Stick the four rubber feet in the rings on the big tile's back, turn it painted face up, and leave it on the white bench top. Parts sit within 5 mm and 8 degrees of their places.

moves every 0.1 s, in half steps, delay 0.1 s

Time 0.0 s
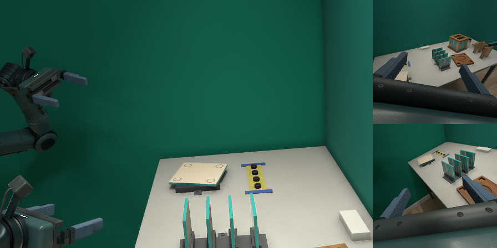C518 R437601435549529582585505448110e370648390 L415567542588520457453525415110e362616611

hold
B502498500
B508494500
B515487500
B522481500
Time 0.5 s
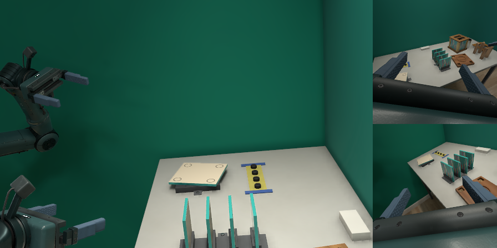C518 R441601434549529582585505448110e374648388 L419567541588520457453525415110e366616609

B529475500
B534471499
B537468499
B539467500
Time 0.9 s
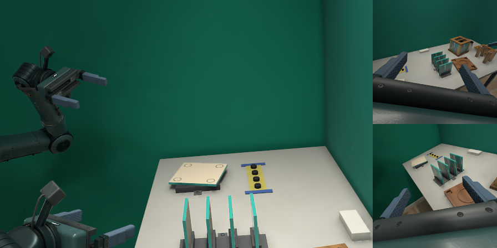C518 R457601424549529582585505448110e390648379 L435567531588520457453525415110e383616600

B541466500
B541466499
B538467499
B535470500
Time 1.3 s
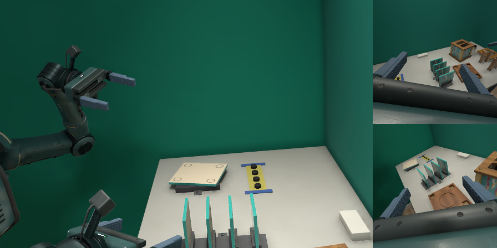C518 R477601413549529582585505448110e410648367 L456567520588520456452525416110e403616589

B530474500
B524479500
B518485500
B510492500
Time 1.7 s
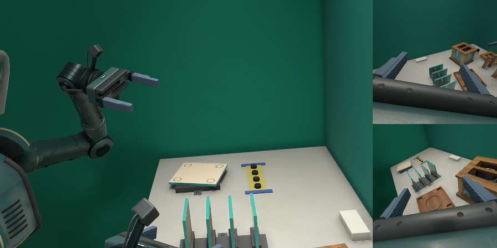C518 R490601405549529582585505448110e423648360 L469567512588520457452525416110e416616582

B503497500
hold
hold
hold
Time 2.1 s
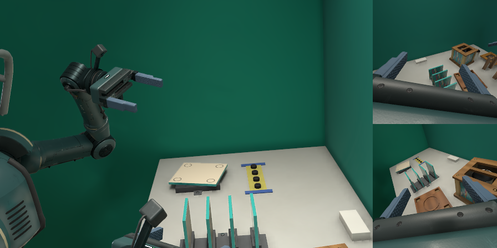C518 R491601405549529582585505448110e424648360 L469567512588520457452525416110e417616581

hold
L505516518498496504470
L511534538498490508500
L517550558497486512500
L520560571496482514500
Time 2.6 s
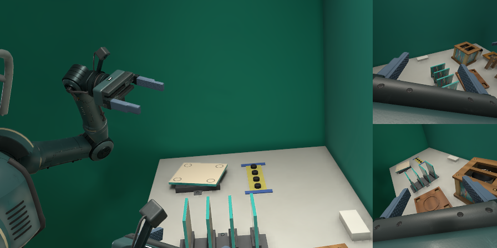C518 R491601405549529582585505448110e424648360 L471572518589523461456522413095e411620584

L522568581494480517500
L524570582496478518500
L524572582496478518500
L523572583496478518500
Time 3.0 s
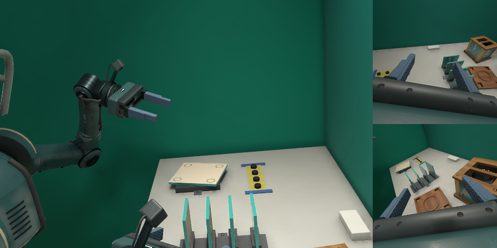C518 R491601405549529582585505448110e424648360 L476587535590534473467514407080e398627590

L523570583494478517500
L523572583494478517500
L522572582497478516500
L520570582497480516500
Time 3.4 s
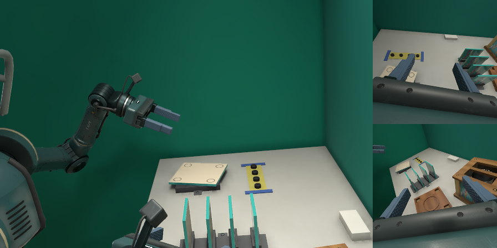C518 R491601405549529582585505448110e424648360 L481603553588545486481507402080e387631592

L522570582494478517500
L521570580494478517500
L520568577497480516500
L518560570498482514500
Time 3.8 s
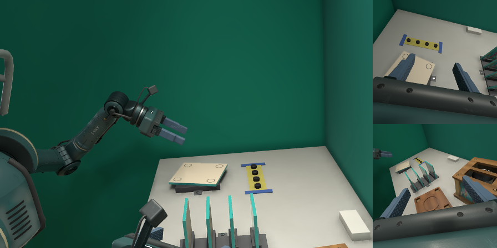C518 R491601405549529582585505448110e424648360 L486619571583555498497502400080e383632593

L514544551497486512500
L509530533497490507500
L503514517
hold
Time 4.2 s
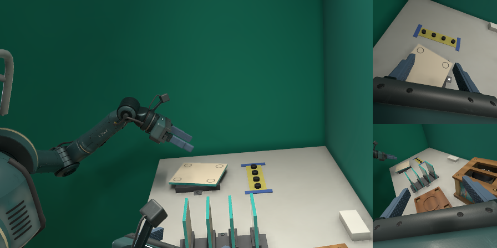C518 R491601405549529582585505448110e424648360 L488627581579561504506500400080e382633592

hold
hold
hold
L526512487501500503460
L555526477500498504460
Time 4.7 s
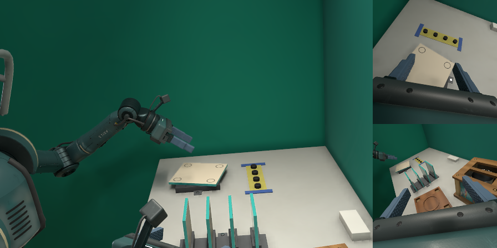C518 R491601405549529582585505448110e424648360 L489628581579561505506500400080e385634592

L576536469499498506460
L585540464499498506465
L587540463500498504500
L590542462498498504500e580512444
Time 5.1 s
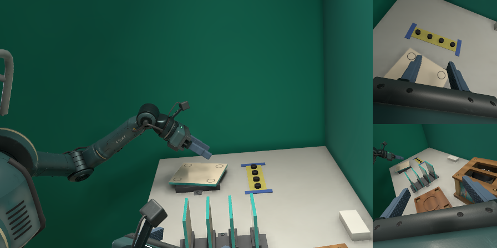C518 R491601405549529582585505448110e424648360 L506636574576565505507500400044e402637583

L590542462498498505500
L588544461499498506500
L582544465
L574546468
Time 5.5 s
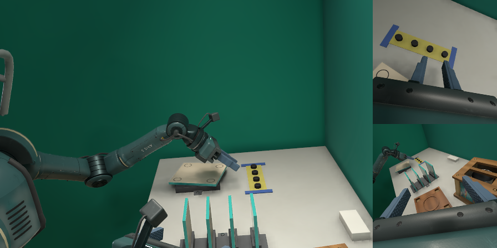C518 R491601405549529582585505448110e424648360 L525645565573568506508500400032e418636570

L555536477500500500500
L535524485
L518512495
hold
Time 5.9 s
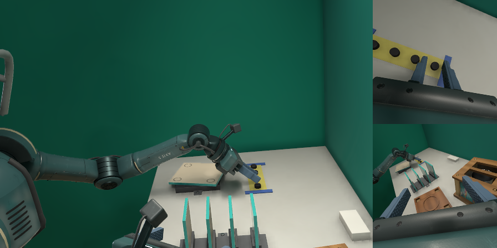C518 R491601405549529582585505448110e424648360 L536652561573569506508500400032e424635564

hold
hold
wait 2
L503508499
L503514497
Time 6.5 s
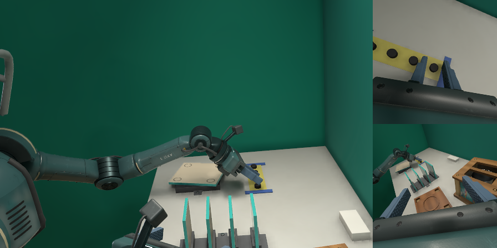C518 R491601405549529582585505448110e424648360 L536652561573568506508500400032e424635564

L503516497
L501514498
hold
hold
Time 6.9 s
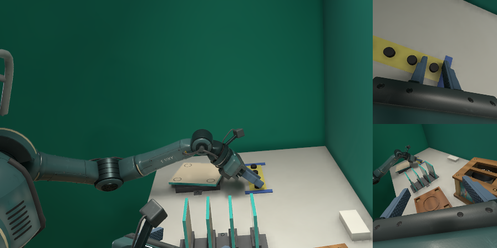C518 R491601405549529582585505448110e424648360 L536655560573568506508500400032e424636563

hold
L500500500500500500468
hold
hold
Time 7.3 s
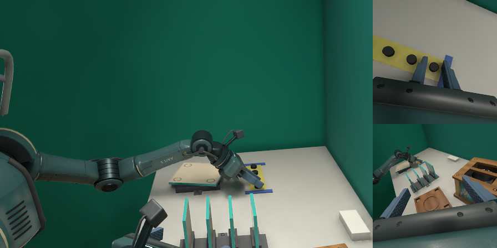C518 R491601405549529582585505448110e424648360 L536655560573568506508500400021e424636563

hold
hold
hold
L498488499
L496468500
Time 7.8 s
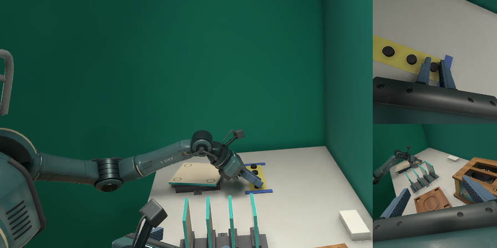C518 R491601405549529582585505448110e424648360 L536655560573568506508500400018e424636563

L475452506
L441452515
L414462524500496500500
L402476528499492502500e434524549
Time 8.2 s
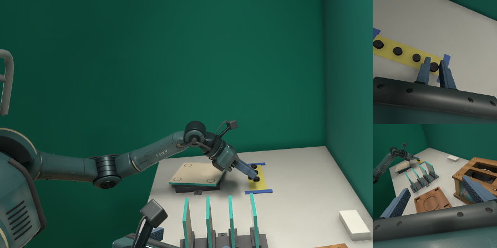C518 R491601405549529582585505448110e424648360 L527645562573568507509500400020e417637571

L397488528498486504500
L395496531500482504500
L396502534500478504500
L394504535498476504500
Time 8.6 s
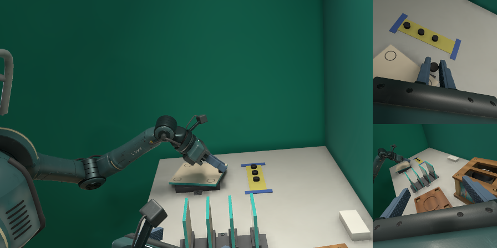C518 R491601405549529582585505448110e423648360 L505643569571569514520500402018e401641581

L397504532498478504500
L405506529500482504500
L421510523501486503500
L444512516
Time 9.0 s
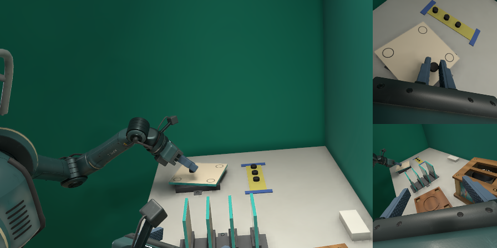C518 R491601405549529582585505448110e423648360 L484643575567570524534500406018e384640588

L467510509
hold
hold
hold
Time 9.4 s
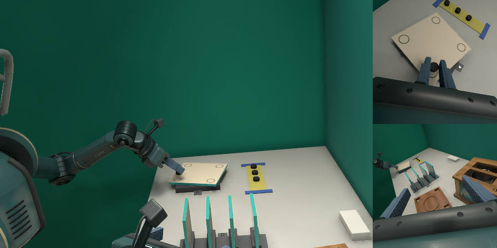C518 R491601405549529582585505448110e423648360 L478645577566570525536500407018e380639590

hold
L493512497
L488522492
L491522496
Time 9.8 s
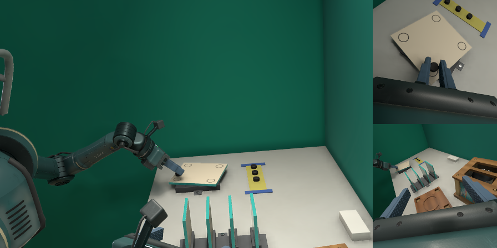C518 R491601405549529582585505448110e423648360 L477648576566571525536500407018e378640590

L496516498500500500510
L501508498
L500502500
L500488500502500501500
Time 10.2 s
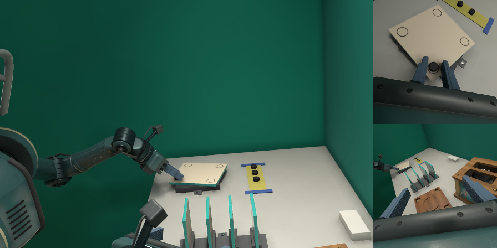C518 R491601405549529582585505448110e423648360 L476650576566570525536500407028e377640590

L497476503
L490482513
L484494526
L486504520
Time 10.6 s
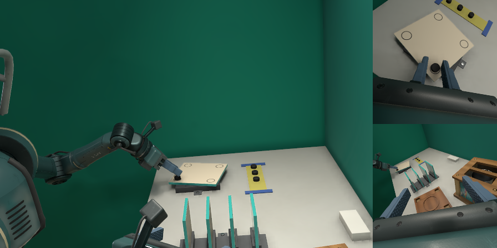C518 R491601405549529582585505448110e423648360 L474646579566571526536501407028e375638591

L495508506
L500508500
L502506501
L502504501
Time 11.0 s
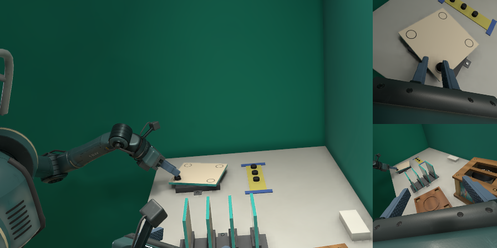C518 R491601405549529582585505448110e423648360 L474648580566570526536501407028e373638592

L500506500
L499510502
L499514502
hold
L500514500
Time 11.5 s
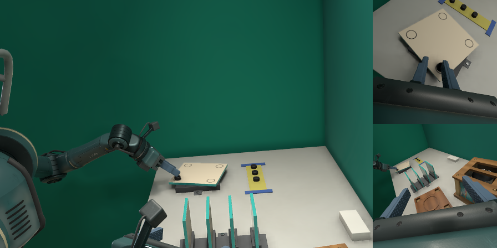C518 R491601405549529582585505448110e423648360 L474648580567570526536501407028e372638592

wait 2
L500502500
L503492499
L523482497499502502500
L547478493500506500504
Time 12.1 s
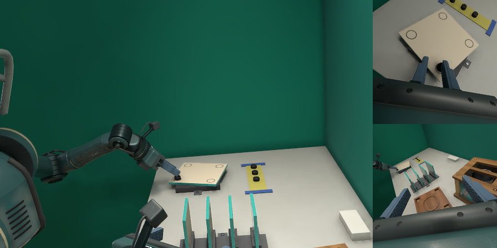C518 R491601405549529582585505448110e423648360 L475647580566571526536501407028e376638591

L572488491501510498500
L590496491500510496500
L600500489500512496500
L603500486500512496500
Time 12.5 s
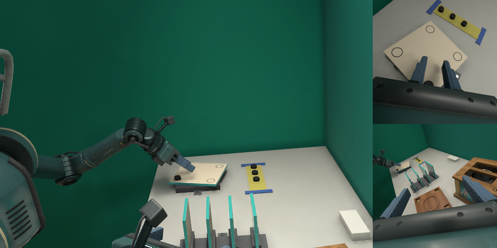C518 R491601405549529582585505448110e423648360 L491644578569570521529500404032e392640586

L602500488500512496500
L602502488500512496500
L602504489499510497500
L597510490499510497500
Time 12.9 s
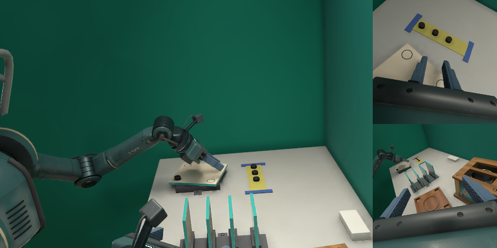C518 R491601405549529582585505448110e423648360 L511645575571568515521500402032e405639580

L591520489500508496500
L577528491
L558526494
L537520497
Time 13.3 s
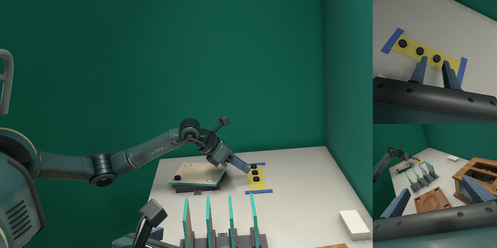C518 R491601405549529582585505448110e423648360 L532649573573567511516500401032e421634568

L515512500
L504504500
hold
hold
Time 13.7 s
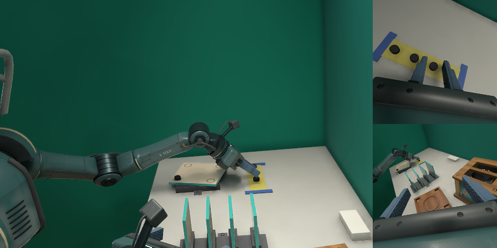C518 R491601405549529582585505448110e423648360 L535651572573567512516500401032e422633567

L504510500
L511518501
L509520500
L504516500500502500500
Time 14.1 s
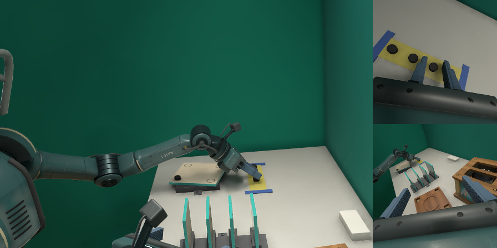C518 R491601405549529582585505448110e423648360 L537654572573567512516500401032e423634566

L500510500
L500504500
hold
L500500500500500500468
hold
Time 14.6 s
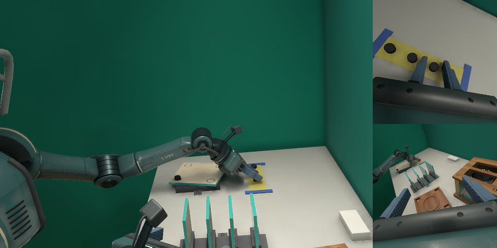C518 R491601405549529582585505448110e423648360 L537655572573567511515500401032e423634566

hold
hold
hold
hold
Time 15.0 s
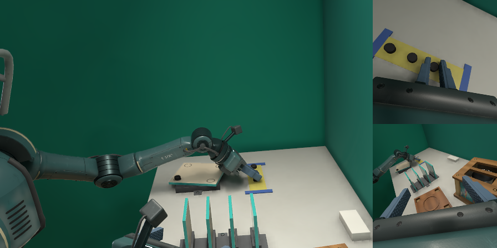C518 R491601405549529582585505448110e423648360 L537655572573567511515500401018e423634566

L500496500
L497478501
L489458506e498494508
L462452520
L436458534500498500500
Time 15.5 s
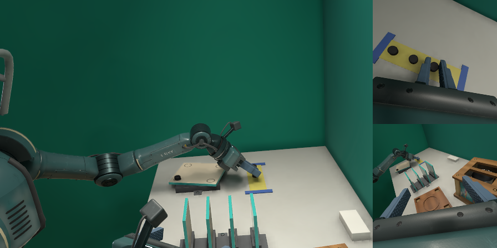C518 R491601405549529582585505448110e424648360 L535649573574567511515500401018e421634569

L419468547500494500500
L410480551501488503500
L409492555500480504500
L408500557498474504500
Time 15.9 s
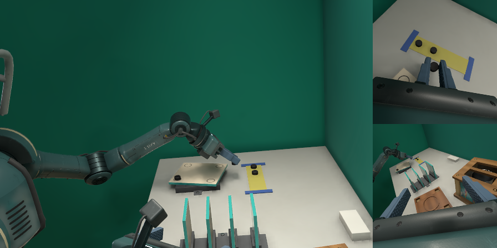C518 R491601405549529582585505448110e424648360 L517643584572567517522500402018e407636580

L409502559498470504500
L409502559498470504500e433506531
L413506555498474504500
L421510547500480504500
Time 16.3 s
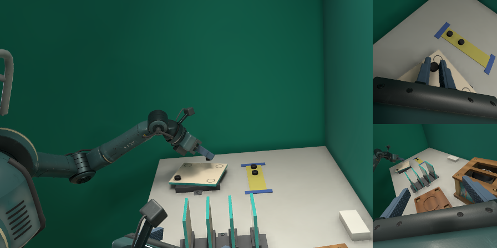C518 R491601405549529582585505448110e424648360 L497643596566569530542499409018e392637587

L439510536501488503500
L464510521
L482506510
hold
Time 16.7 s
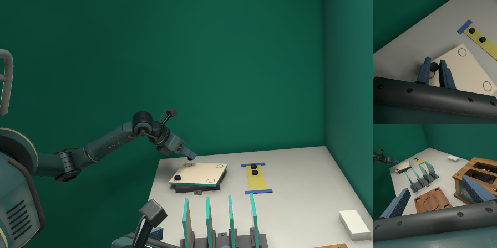C518 R491601405549529582585505448110e423648360 L486645603563570535548500413018e383636591

hold
hold
L495514496
L490524493
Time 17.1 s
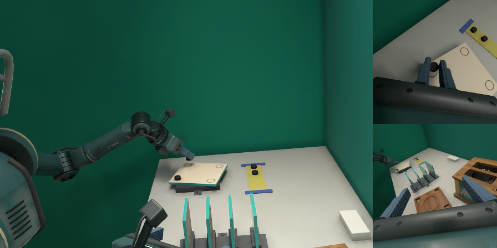C518 R491601405549529582585505448110e424648360 L485646603563570535548500412018e382637591

L494522495
L496516498500500500510
hold
L500500500502500501500
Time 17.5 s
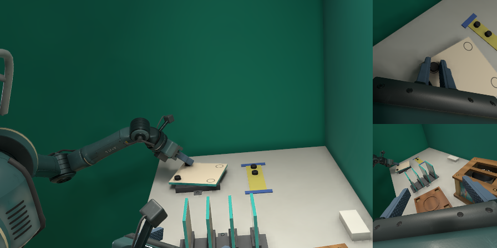C518 R491601405549529582585505448110e424648360 L484650602563570535548500412028e380638591

L500488500
L502478496
L506482483
L510496469
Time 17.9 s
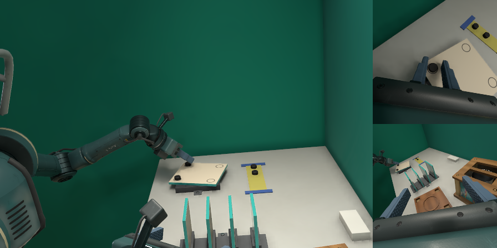C518 R491601405549529582585505448110e424648360 L485647600563569536548501412028e382637591

L508504477
L502506495
L500508500
L500508500
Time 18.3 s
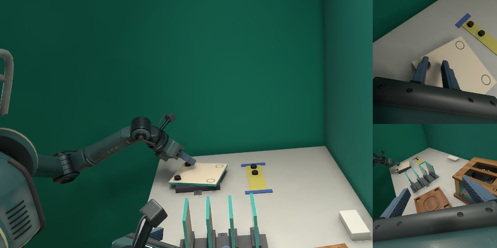C518 R491601405549529582585505448110e424648360 L486648598563569536548501413028e383638590

L500506500
L500508500
L500512500
L500514500
L500516500
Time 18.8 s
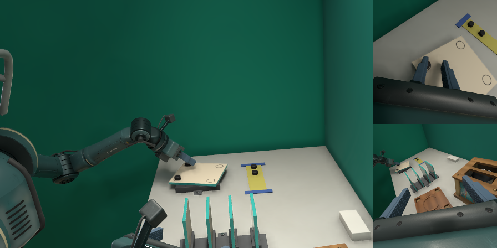C518 R491601405549529582585505448110e423648360 L486648598563569536548501413028e382638590

hold
hold
L500504500
L503492499
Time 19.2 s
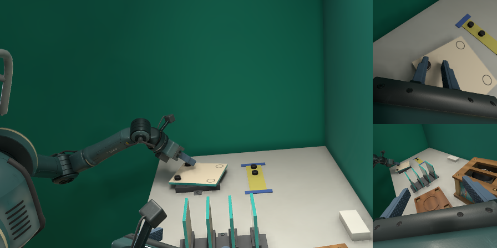C518 R491601405549529582585505448110e423648360 L486648598563569536548501413028e383638590

L525484494498506499500
L548480487499510497504
L573488481499514497500
L592496476500518496500
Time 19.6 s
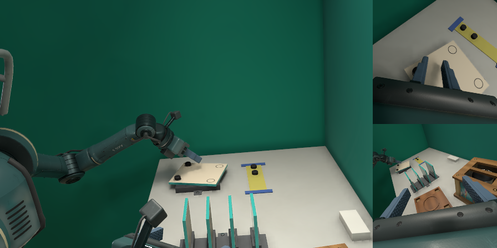C518 R491601405549529582585505448110e424648360 L496645595566569531542500409032e392638587

L599500475501520494500
L599502475501520494500
L602504474501520494500
L599510475502518495500
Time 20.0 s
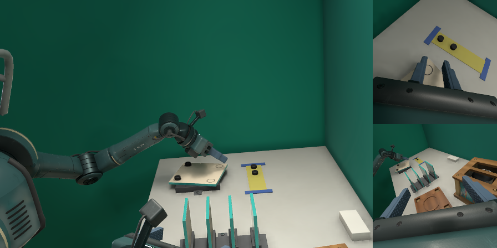C518 R491601405549529582585505448110e424648360 L517645589572566521528500404032e408636579

L590518477502512496500
L577526480500508496500
L554528487
L534522493
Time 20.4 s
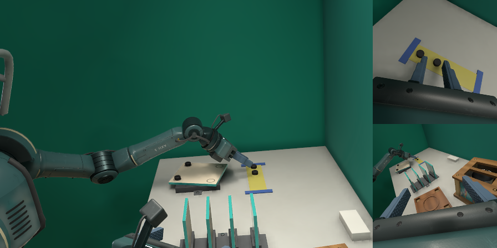C518 R491601405549529582585505448110e424648360 L534650585575564516521500402032e420633570

L516512499
hold
hold
L500500500
hold
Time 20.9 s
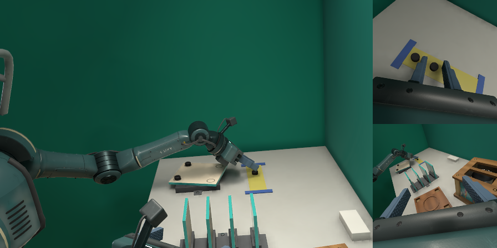C518 R491601405549529582585505448110e423648360 L536651585575564516522500402032e422632569

L505508498
L510516498
L507518499
L503514499
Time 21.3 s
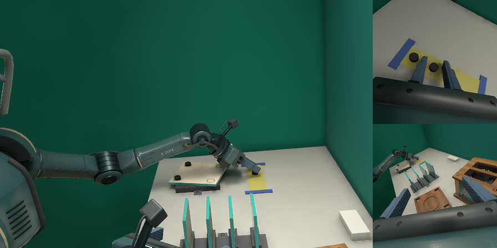C518 R491601405549529582585505448110e424648360 L537654584575564516521500402032e423632567

L500510500
hold
hold
L500500500500500500468
hold
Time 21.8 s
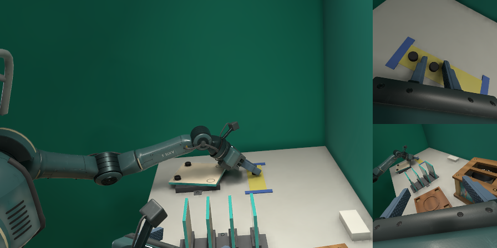C518 R491601405549529582585505448110e424648360 L537655584575564516522500402032e423633567

hold
hold
hold
hold
L498496499
